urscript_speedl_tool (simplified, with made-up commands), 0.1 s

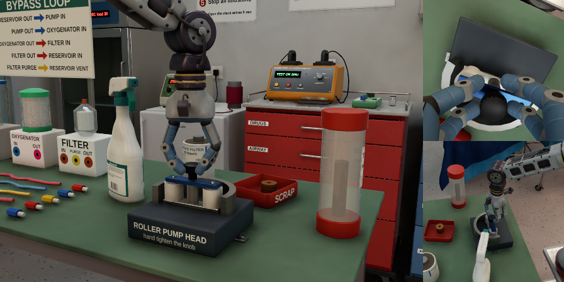R -40 212 786, 0 100 -1, -100 0 8, 17, tips 18 -17 145, 18 16 144, -18 23 146, -18 -23 146. Base. Camera 352, 0 20 98, 100 0 0

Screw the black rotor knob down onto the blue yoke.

speedl(in_tool([0.006, 0.038, 0.002, 0.08, -0.02, 2.21]), a=5)
rq_move(215)
set_thumb([0.000, -0.106, 0.041])
set_index([0.000, 0.148, 0.046])
set_middle([0.000, 0.147, 0.054])
set_ring([0.000, -0.135, 0.053])
set_base([0.000, 0.000, 0.00])
